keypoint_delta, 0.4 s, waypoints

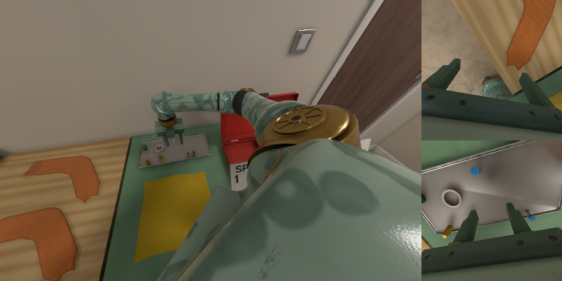R -168 492 432, 1 100 -1, 98 0 21, 53. L -464 410 -89, -22 97 14, 54 0 84, 110. Base. Head -57 48. Camera 1359, 0 74 67, 100 0 0

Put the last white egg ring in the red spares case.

R412503513498499501498500501 L500500500500500500499501500 B500500500
